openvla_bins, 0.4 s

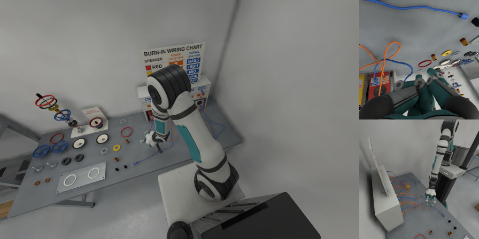R -236 159 892, -55 28 79, -78 -52 -36, 49, tips 0 41 57, -14 9 69, 17 23 146, -17 23 146, 11 0 73. Base. Camera 918, 0 -61 -80

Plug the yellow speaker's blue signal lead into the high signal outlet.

86 196 114 118 80 73 76 128 128 128 128 128 128 128 128 128 128 128 128 128 128 128 128 128 128
